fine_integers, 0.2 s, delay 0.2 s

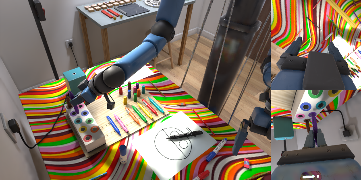R 634 -333 150, 38 -66 -65, 89 46 5, 14. L 507 281 249, 34 9 -94, 26 -97 0, 94. Base. Camera 905 205 711, -57 -47 -67, -64 77 0
63408,-33275,15033,12376,19775,-5027,1448,50729,28119,24917,-30221,-4014,-5420,9400,0,0,0

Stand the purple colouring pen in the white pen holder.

63977,-34598,14578,10886,19225,-5814,42,50743,28141,24923,-30220,-4014,-5420,9400,-8,9,2
